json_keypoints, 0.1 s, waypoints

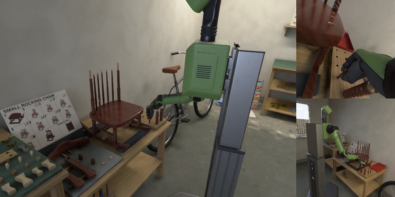R 431 -465 62, 5 -4 -100, 75 -66 7, 7, tips 15 34 124, 24 54 126, 7 57 125, -10 40 66. Base. Camera 17 917 838, 27 -88 -39, -95 -31 3
{"arm": {"points": [425.0, -460.3, 181.8, 421.2, -456.4, 61.2, 441.5, -474.1, 63.0], "thumb": [15.0, 33.6, 123.9], "index": [24.2, 54.2, 125.6], "middle": [6.6, 57.0, 125.1], "ring": [-9.9, 40.4, 66.0]}, "base": [0.0, 0.0, 0.000]}

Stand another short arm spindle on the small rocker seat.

{"arm": {"points": [425.0, -459.9, 182.6, 423.8, -458.4, 62.1, 439.0, -471.7, 63.5], "thumb": [14.9, 35.0, 123.9], "index": [24.1, 50.5, 125.5], "middle": [6.6, 52.0, 125.1], "ring": [-9.9, 40.4, 66.1]}, "base": [-0.1, 0.0, 0.000]}
